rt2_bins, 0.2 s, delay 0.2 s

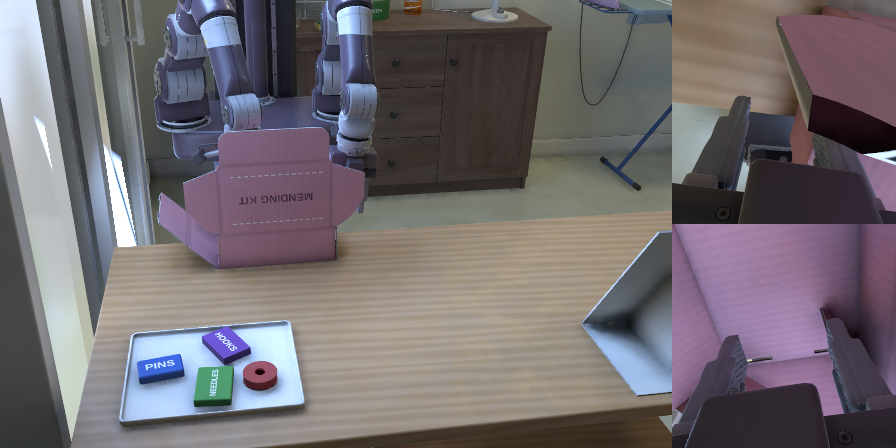R 444 -70 834, -1 -1 -100, 100 0 -1, 62. L 445 134 846, 0 -11 -99, 0 -99 11, 50. Base. Camera 1795 -135 1514, -87 16 -46, 18 98 1

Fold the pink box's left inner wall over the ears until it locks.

0 125 124 130 129 136 138 87 128 128 128 128 128 128 120 128 128 128
